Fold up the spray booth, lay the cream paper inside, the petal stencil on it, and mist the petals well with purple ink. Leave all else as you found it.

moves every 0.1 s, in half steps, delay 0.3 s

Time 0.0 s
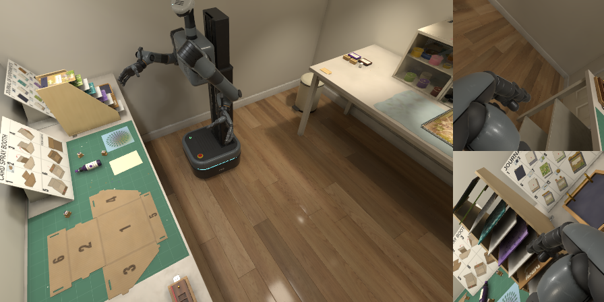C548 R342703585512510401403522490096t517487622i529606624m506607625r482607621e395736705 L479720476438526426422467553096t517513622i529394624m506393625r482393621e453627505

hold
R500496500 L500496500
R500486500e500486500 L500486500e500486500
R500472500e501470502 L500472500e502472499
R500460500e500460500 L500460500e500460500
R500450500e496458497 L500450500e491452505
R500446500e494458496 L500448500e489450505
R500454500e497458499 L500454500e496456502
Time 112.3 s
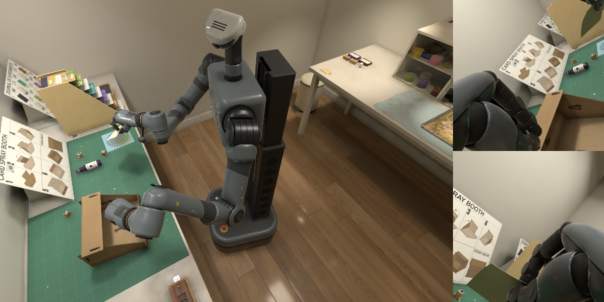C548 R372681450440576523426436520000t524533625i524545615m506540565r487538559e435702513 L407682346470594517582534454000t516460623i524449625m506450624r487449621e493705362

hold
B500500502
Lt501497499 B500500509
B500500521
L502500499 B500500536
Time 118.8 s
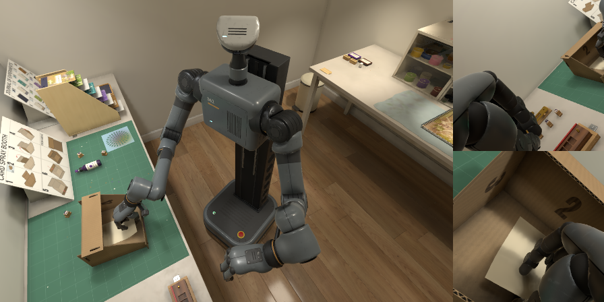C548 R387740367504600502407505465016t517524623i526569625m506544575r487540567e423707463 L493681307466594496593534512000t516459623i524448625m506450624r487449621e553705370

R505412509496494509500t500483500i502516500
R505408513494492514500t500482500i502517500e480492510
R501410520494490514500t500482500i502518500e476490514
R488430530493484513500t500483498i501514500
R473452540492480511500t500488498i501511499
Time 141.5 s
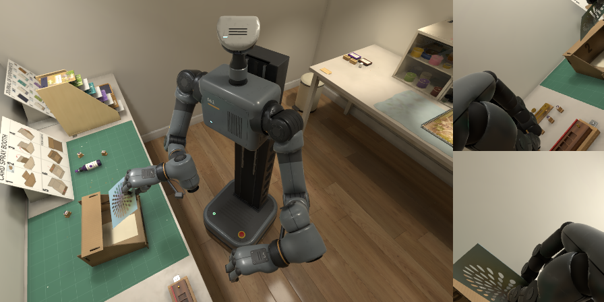C548 R404681369433574501429436470000t524533625i524545616m506540564r487538560e430705449 L496681306466594495593534514000t516459623i524448625m506450624r487449621e555705370

hold
hold
R498506501
R481536503495498498500
R461570506489494496500
R451582505488494495500
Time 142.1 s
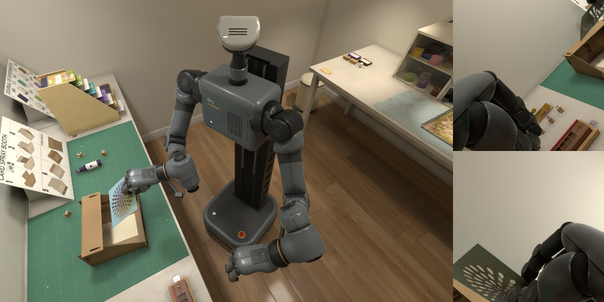C548 R404681369432574501429436470000t524533625i524545616m506540564r487538560e430706450 L496681306466594495593534514000t516459623i524448625m506450624r487449621e555705370

R449578501489496496500
R446566491
R446558482496498502500
R444554479497498504500e478492509
R445554481
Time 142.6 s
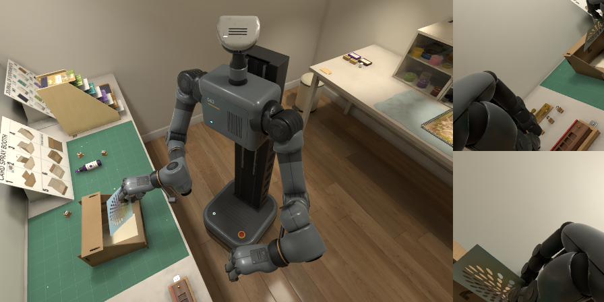C548 R393700369435575492429435473000t524533625i524545616m506540565r487538560e428710463 L496681307466594495593534514000t516459623i524448625m506450624r487449621e555705370

R459552485499500503500
R475550490
R494546496502498499500
R508544503503498496500
R516542505501500493500
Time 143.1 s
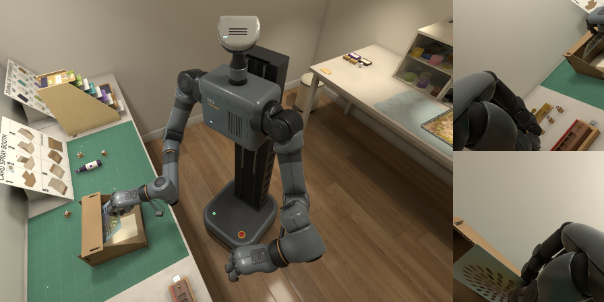C548 R380713365433574491430433474000t524533625i524545615m506540565r487538560e425708464 L496681306466594495593534514000t516459623i524448625m506450624r487449621e555705370

R519542506502500490500
R520540508505500488500
R517536507506500486500
R512522505
hold
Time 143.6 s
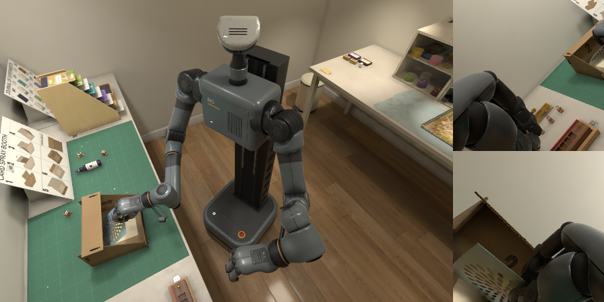C548 R382726365437578492427438473000t524533625i524545615m506540564r487538560e428710465 L496681306466594495593534514000t516459623i524448625m506450624r487449621e555705370

R500500500
hold
R500500500
hold
R500504500503500492500t491492499i502526511m500502509r500502507
R498512501509500478500t490488498i503533511e500498491
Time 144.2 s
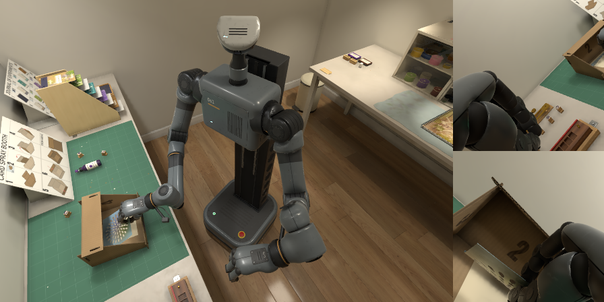C548 R384730366441581494423442471000t524533625i524545615m506540564r487538560e430711466 L496681306466594495593534514000t516459623i524448625m506450624r487449621e555705370

R497518499512500471500t491488498i503532509
R499520498513500469500t499495500i501507501m500502504e499496485
R500520500512500467500t502500501i500494499m500502502e488492486
R501518502512500467500e486490485
R501516502512500467500t501502500e495492480
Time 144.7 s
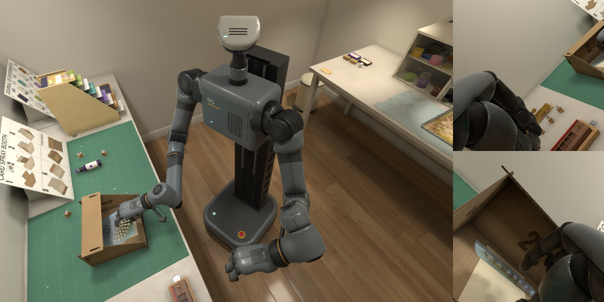C548 R384734366458591501414461468021t514522623i526577627m506542574r487540567e430710463 L496681306466594495593534514000t516459623i524448625m506450624r487449621e555705370

R503514501512500467500i500498499e495492478
R503512501512500467500e485488479
R504512503512500467500e480486479
R504508503510500475500
R503502501505500488500
